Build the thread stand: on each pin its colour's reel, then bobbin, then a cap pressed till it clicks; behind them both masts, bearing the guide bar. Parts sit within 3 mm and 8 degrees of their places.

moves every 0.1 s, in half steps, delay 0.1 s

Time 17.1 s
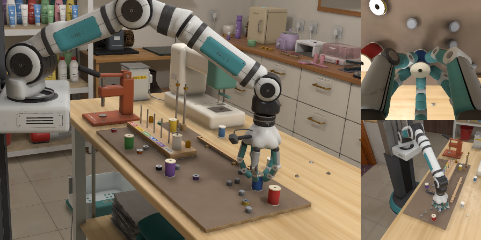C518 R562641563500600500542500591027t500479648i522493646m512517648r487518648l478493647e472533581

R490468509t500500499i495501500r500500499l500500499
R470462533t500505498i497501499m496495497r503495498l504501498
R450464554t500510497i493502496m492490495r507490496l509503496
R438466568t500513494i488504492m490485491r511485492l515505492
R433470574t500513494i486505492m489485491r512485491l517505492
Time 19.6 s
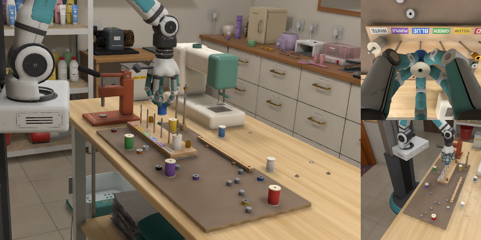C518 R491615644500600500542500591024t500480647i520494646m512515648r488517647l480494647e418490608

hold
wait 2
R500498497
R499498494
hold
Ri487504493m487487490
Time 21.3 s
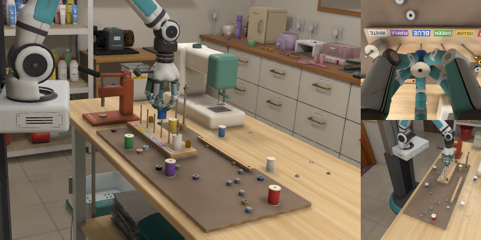C518 R491618644499600498542503591024t500480647i520494646m511516647r487517647l479493647e421492609

hold
hold
hold
R498510496
R500524497
R500542497
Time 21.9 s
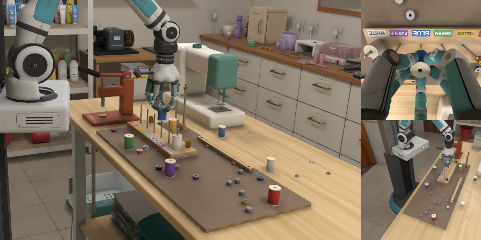C518 R491620643499600498542503591024t500480647i520494646m511516647r487517647l479493647e422492610

R498554499
R497552497
R497544497
R500530497
R500518497
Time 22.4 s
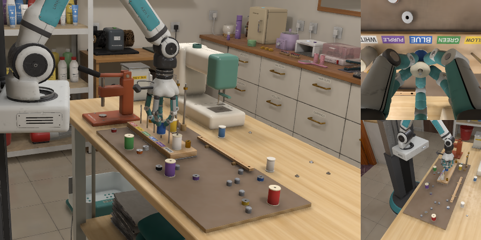C518 R491633643498600498542503591024t500480647i520494646m511516647r487517647l479493647e430496614

hold
hold
R498498499
hold
Rt500510495i490503495m491490493r509490493l512502494
R498498499500502500500t500503498i496501498m497496498r503496498l504501498
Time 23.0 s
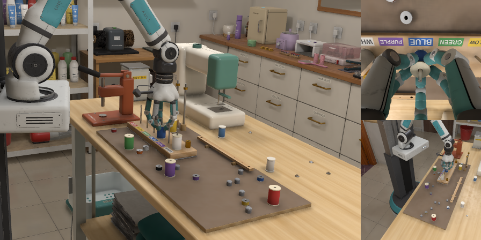C518 R491635644499600498542503591025t500480647i520494646m511516647r487517647l479493647e431496614

Rt500499500i501500500m500501500r500501500l499500500
hold
Rt500499500i501500500m500501500r500501500
Rm500501500r500501500l500499500
Rt500497500i503499500m501502500r498502500l498499500
Rt500493499i506498500m505507499r496505499l494497499
R498496496t500491499i509497500m506508499r495507499l491497499
R498482496t500491499i511496500m507509499r495508499l490497499
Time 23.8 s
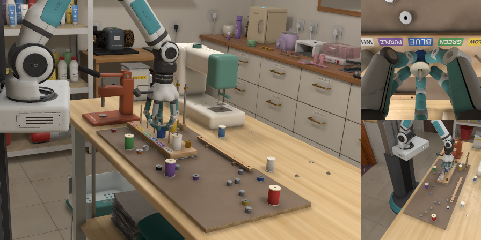C518 R491635644499600498543503590036t500473647i525492646m515520647r484521647l475492647e431496614

R498464496t500494500i507497500r497505500l494498500
R501440493
R501424483i500500501m501501500
R505438450i499500500
R509468417
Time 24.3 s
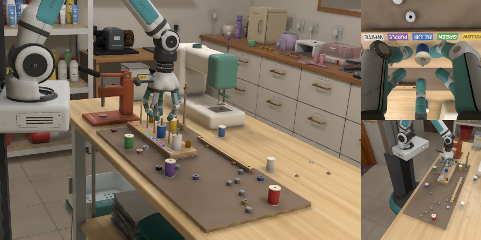C518 R491620639499600498543502590052t500466647i533489647m520528647r480527647l468489646e421491608

R514498402
R514516399501500498500
R514524399
R511524400
R512524401
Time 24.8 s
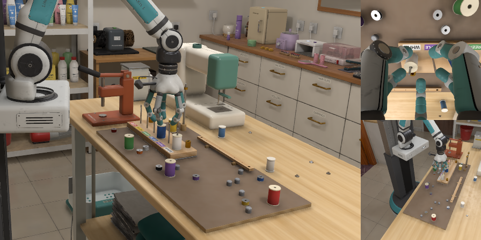C518 R495623615499600499543501590052t500466647i532489646m520528647r480527647l467489646e422491601

R514524399500500500500
R514524399
R512524401500500497500
R512526408
R510526420
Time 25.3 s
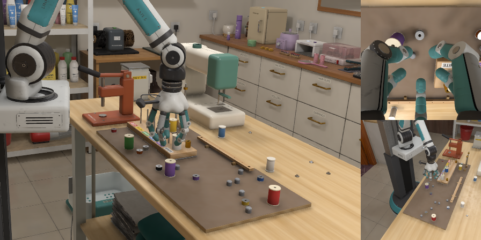C518 R499630586500600500543500590052t500466647i532489646m520528647r480527647l467489646e429494593

R507528448
R502528478
R499518494
hold
hold
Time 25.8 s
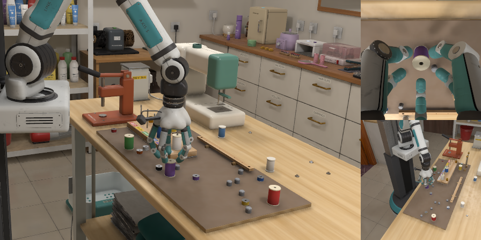C518 R500636579500600500543500590052t500466647i532489646m520528647r480527647l467489646e434496590

hold
hold
hold
R499498502
hold
hold
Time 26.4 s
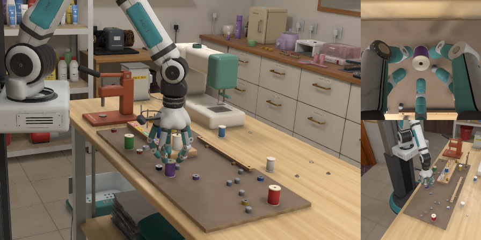C518 R500636579500600500543500590052t500466647i532489646m520528647r480527647l467489646e434496590

hold
R498506499t500504500i497501500m498497500r502497500l502501500
R498514499503498500500t500505500i496502500m497496500r503496500l504501500
R498518499t500505500i496502500m497496500r503495500
R498518499500500500500t500505500i496502500m497496500r503495500l504501500
R497512500t500505500i496501500m497496500r503495500l504501500
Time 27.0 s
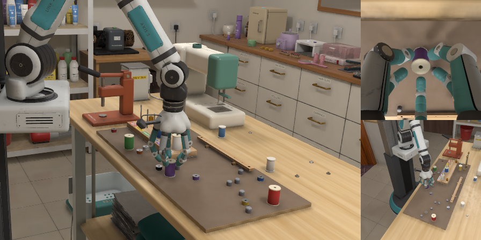C518 R500640579500600500542500591041t500471647i528491646m517524647r483523647l471490646e437498589

R497506500t500505500i496501500m497496500r504495500l504502500
Rt500505500i496501500m497496500r504495500l504502500
R498500499t500505500i496501500m497496500r504495500l504502500
R498500499t500505500i496501500m497496500r504495499l504501500
R497498500t500500499i495501500m497496500r501499499l504501500
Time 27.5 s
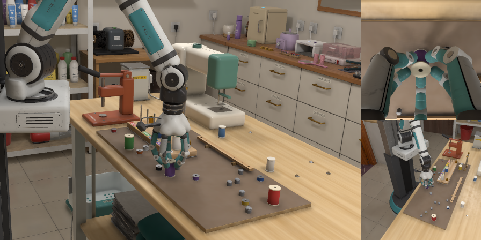C518 R500641579500600500542500591028t500478647i523493647m514518647r488517648l477493646e438498589

R496486507t500500499i495502500m499499499l504501500
R496474520i495502500l504501500
R497460547t500504499i497501499m497496498r503495498l503501499
R495450571t500508497i492503495m493490495r507490495l508503495
R494444586t500511495i487504492m490486492r510486492l513505492
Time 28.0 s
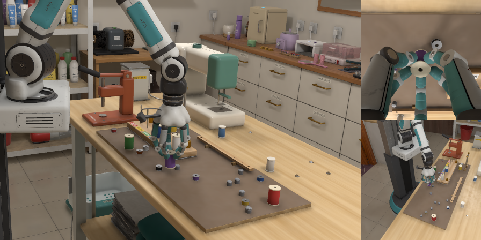C518 R499633589500600500542500591027t500478647i520494647m513517647r488517647l479493647e431494594

R493444590t500512494i485505491m490486491r511486491l514505492
R494444591
R495444590t500511495i486504492
R494444589m490487492
R493446590
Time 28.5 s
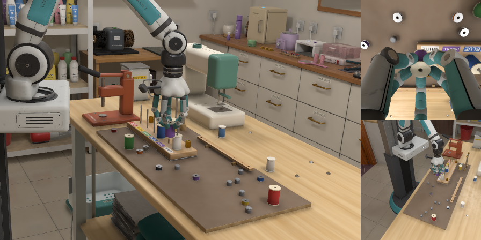C518 R498618614500600499542500591025t500479646i519494646m512517647r488516647l480493646e420491601

R494456589
R496470580
R499496551
R498516522
R499516504
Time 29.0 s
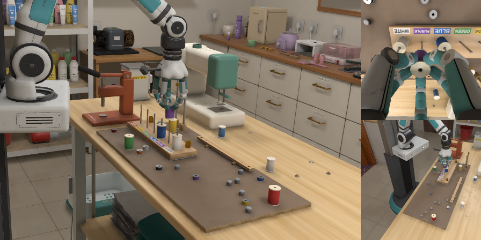C518 R497614631500600500542500591025t500479646i519494646m512517647r488516647l480493646e420491605

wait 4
Rl513506493
R498498496
hold
hold
hold
R500500497499500502500
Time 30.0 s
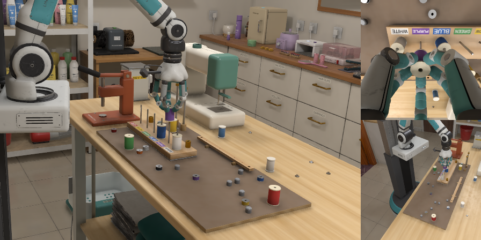C518 R497615631500600500542500591025t500479646i519494646m512517647r488516647l480493646e420491605

R501504498496500505500
R502508501495500506500
R500512500
R500510497
R498508496
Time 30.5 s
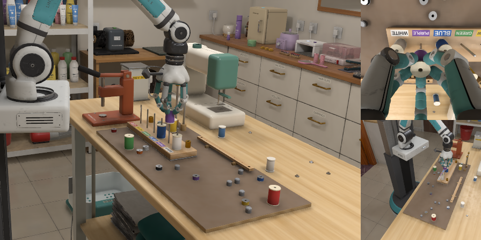C518 R498617631497600497542504591025t500479646i519494646m512517647r488516647l480493646e424492606

R497506497
hold
hold
hold
R497510497
R498524499i485503491l513507492
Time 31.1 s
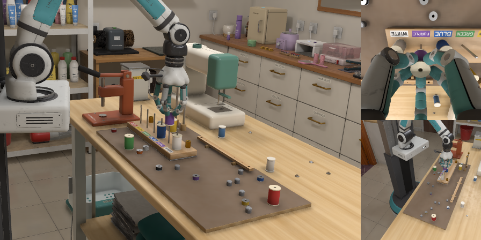C518 R498619631497600497542504591025t500479646i519494646m512517647r488516647l480493646e425492607

R500542497
R500554497
R498554496
R497544497
R497530497
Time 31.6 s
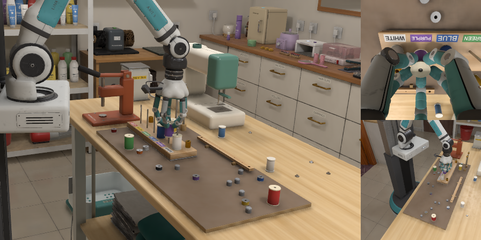C518 R498632631497600497542504591025t500479646i519493646m512517647r489516647l480494646e433496609

R498518499
R498508499
hold
hold
Rt500508497i489503495m492491495r507490494l510505495
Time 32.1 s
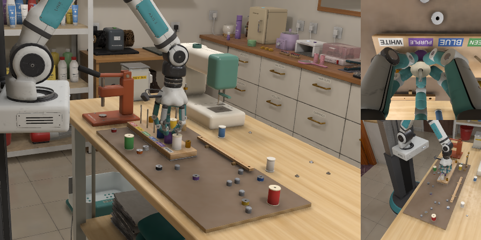C518 R498635631497600497542504591025t500479646i519493646m513517647r489516647l480494646e434497610

R500498497500502500500t500503499i496501498m497497498r503496498l503502498
Rt500499500i501500500m501500500r500501500l499500500
hold
Rt500499500m500501500r499501500l499500500
R498496499i500500499
R498480499t500497499i502499499m501502499r498502499l497499499
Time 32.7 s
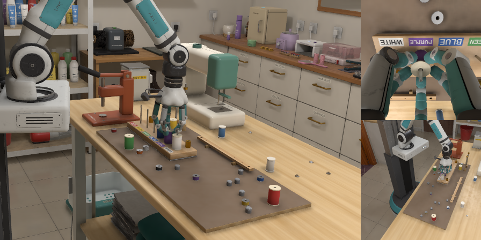C518 R498635631497600497543504590029t500477647i521493646m514519647r487518647l478493646e434497610

R499458494t500493499i507497500m504506499r495507499l494498500
R510438482t500490499i510497500m506509499r493509499l490497500
R524432465t500492500i509497501r494508500l491497501
R546456442l495498501
R562488422501500498500t500498501
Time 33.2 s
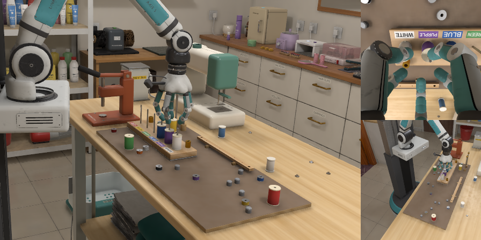C518 R503621624497600498543503590050t500467646i531490646m519527646r481527646l468490646e429494605

R567508413
R569512411i501500500
R567512413
R567512413
R566514414500500497500
